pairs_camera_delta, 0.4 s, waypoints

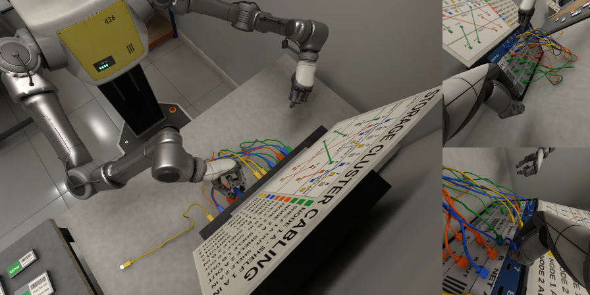R 47 127 676, 46 77 45, 76 -60 24, 9, tips 16 33 133, 17 67 135, 7 49 68, -11 46 60. L 269 -178 879, -7 59 81, 11 -80 59, 14, tips 15 -29 134, 17 -71 136, 7 -47 80, -11 -43 71. Base. Camera 941, -1 -38 -93

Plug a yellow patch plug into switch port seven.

R: position x=-11 y=-15 z=-5 grip=-1 thumb thumb_x=-1 thumb_y=-1 thumb_z=+0 index index_x=+0 index_y=+1 index_z=+1 middle middle_x=+0 middle_y=-2 middle_z=+6 ring ring_x=+0 ring_y=-2 ring_z=+8 | L: position x=+0 y=+0 z=+0 rotation rx=+0.1 ry=+0.0 rz=+0.0 grip=-1 thumb thumb_x=+0 thumb_y=-1 thumb_z=+0 index index_x=+0 index_y=+0 index_z=+0 middle middle_x=+0 middle_y=+0 middle_z=+0 ring ring_x=+0 ring_y=-1 ring_z=+0 | base forward=+0 left=+0 turn_left=+0.0
